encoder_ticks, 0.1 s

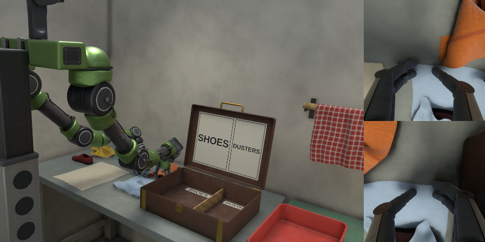R joints -7 34 56 40 -86 95, 665 -82 800, 0 0 -100, 0 -100 0, 31, tips 0 -24 145, 12 24 147, -12 23 147. L joints -6 38 49 40 -84 93, 680 86 799, 0 0 -100, 0 -100 0, 29, tips 0 24 146, 12 -23 147, -12 -23 147. Torso joints 608. Base. Camera -603 -1075 1532, 80 56 -23, 58 -81 5
1972,2437,2688,2500,1074,3131,31,0,-24,145,12,24,147,-12,23,147,1979,2480,2608,2505,1091,3102,29,0,24,146,12,-23,147,-12,-23,147,608,0,0,2048

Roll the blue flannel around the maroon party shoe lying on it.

1972,2438,2679,2500,1079,3127,30,0,-24,146,12,23,147,-12,23,147,1979,2483,2598,2505,1097,3097,30,0,24,146,12,-23,147,-12,-23,146,608,0,0,2048
